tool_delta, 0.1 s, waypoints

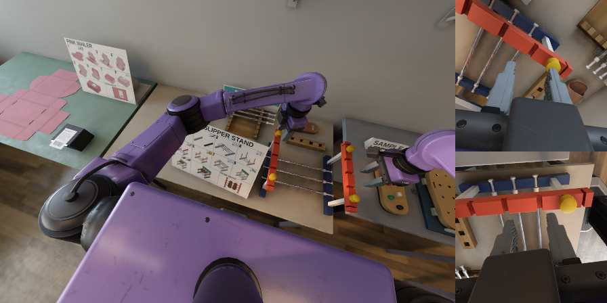R 480 503 156, 0 100 0, -18 0 -98, 40. L 217 492 333, 1 100 1, -15 0 99, 40. Base. Head 17 63. Camera 751, 0 89 45, 100 0 0

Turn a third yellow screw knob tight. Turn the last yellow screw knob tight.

R503459491501500485500 L516465482501501487500 B500500500 E499500
